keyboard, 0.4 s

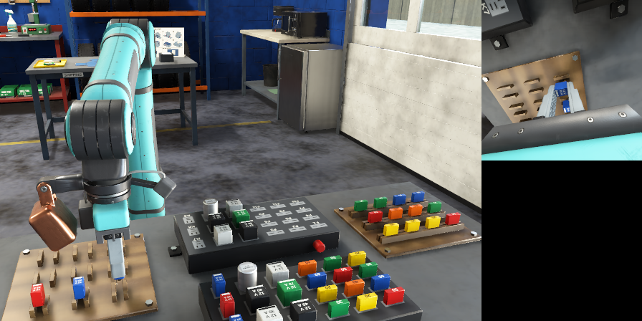R -195 402 589, 0 100 0, 30 0 -96, 22. Camera 460, 0 36 93, 100 0 0

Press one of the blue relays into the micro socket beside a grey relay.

> d64 r28 w55 x21
